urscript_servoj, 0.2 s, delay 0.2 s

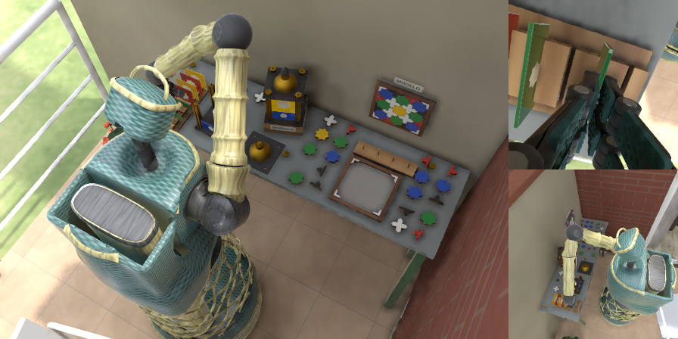R joints 132 -15 60 111 -54 -44 8, 433 290 59, 0 0 -100, -100 -1 0, 3. Torso joints 616. Base. Camera -401 -694 1678, 40 29 -87, 49 -87 -6
servoj([2.3009, -0.2558, 1.0389, 1.9407, -0.9375, -0.7637, 0.1364])
rq_move(248)
set_torso([0.616])
set_base([0.000, 0.000, 0.0000])

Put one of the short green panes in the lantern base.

servoj([2.3328, -0.1951, 1.1003, 1.9433, -0.8996, -0.8441, 0.1073])
rq_move(255)
set_base([0.000, 0.000, 0.0001])
